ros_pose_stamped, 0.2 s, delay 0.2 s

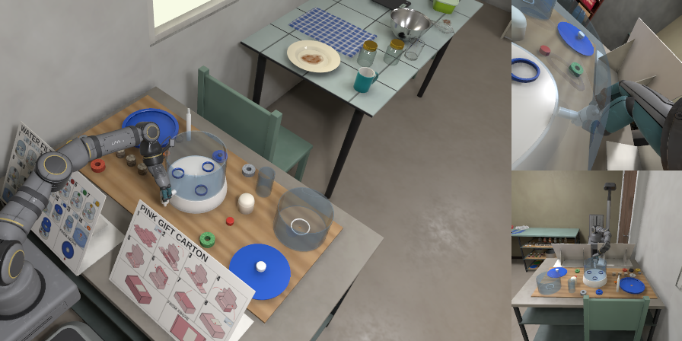R 570 -7 118, 0 0 -100, -43 -90 0, 24, tips 12 19 104, 20 55 106, 5 55 105. Base. Camera -45 -706 1317, 57 34 -75, 62 -78 11
pose: {position: {x: 0.5705, y: -0.0068, z: 0.1178}, orientation: {x: 0.976, y: -0.219, z: 0.000, w: 0.002}}
gripper: {position: 0.0241}
thumb: {thumb_x: 0.0121, thumb_y: 0.0187, thumb_z: 0.1044}
index: {index_x: 0.0199, index_y: 0.0555, index_z: 0.1059}
middle: {middle_x: 0.0046, middle_y: 0.0552, middle_z: 0.1049}
base: {forward: 0.0000, left: 0.0000, turn_left: 0.000}

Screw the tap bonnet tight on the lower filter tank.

pose: {position: {x: 0.5710, y: -0.0073, z: 0.1176}, orientation: {x: 0.994, y: -0.111, z: 0.002, w: 0.001}}
gripper: {position: 0.0307}
thumb: {thumb_x: 0.0120, thumb_y: 0.0154, thumb_z: 0.1046}
index: {index_x: 0.0201, index_y: 0.0588, index_z: 0.1059}
middle: {middle_x: 0.0046, middle_y: 0.0585, middle_z: 0.1050}
